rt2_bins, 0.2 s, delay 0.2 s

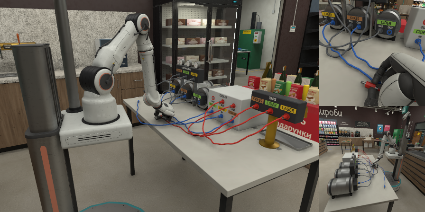R 470 379 798, -7 49 -87, 99 17 1, 0, tips 26 57 152, 25 88 153, 9 62 100, -14 57 90, -30 56 81. Base. Camera 44 -959 1362, 28 91 -32, 95 -30 -1

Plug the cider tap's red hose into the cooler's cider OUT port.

0 128 128 128 128 128 128 255 128 129 127 128 127 129 128 128 126 128 129 126 127 129 126 128 128 128
